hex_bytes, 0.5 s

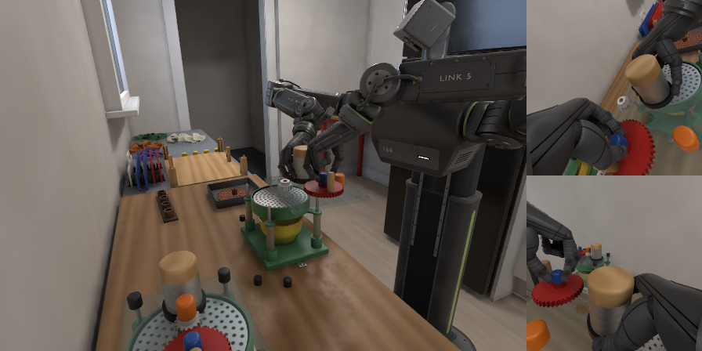R 87 243 677, 22 78 -59, -89 -8 -44, 52, tips 13 7 105, 20 69 105, 5 75 105, -8 35 47, -18 35 43. L 117 213 572, 0 100 0, 98 0 -20, 9, tips 13 -28 104, 21 -48 106, 5 -51 104, -9 -36 47, -18 -35 43. Base. Camera 480, -2 34 94, 100 5 0

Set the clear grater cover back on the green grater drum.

5F886544A85D80D79B87E800800800800800800800800800800800800800800800B0958965D80F806763FFF800800800800800800800800800800800800800800800800800800
